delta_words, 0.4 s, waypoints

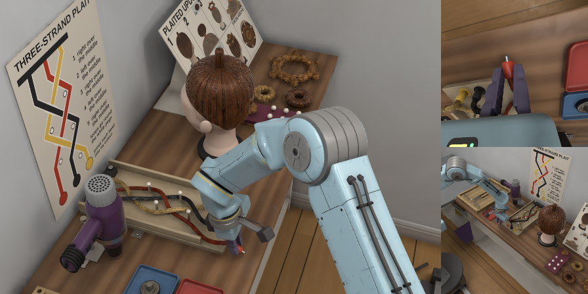R 18 1004 740, 18 98 -7, -35 0 -94, 14. Camera 1056, -1 69 72, 100 1 0

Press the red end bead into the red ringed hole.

R left 15 up 7 away 18 tipaway 8 ccw 9 tipleft 28 close 6
